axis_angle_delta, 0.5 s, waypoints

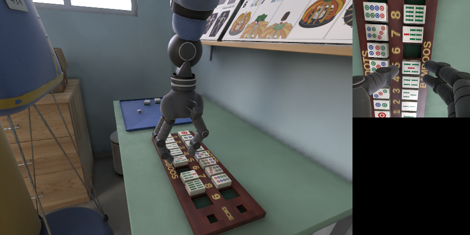R 536 -255 856, 0 0 -100, -100 -7 0, 48, tips 0 -36 177, 15 34 178, -15 34 178. Camera 405 -655 1141, 25 88 -40, 96 -26 3

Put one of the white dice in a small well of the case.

position: 0.7 8.8 1.5; rotation: -0.15 0.14 0.98 0.3; gripper: 2.8; thumb: 0.0 0.9 -0.1; index: 0.0 -0.9 0.0; middle: 0.0 -0.9 0.0
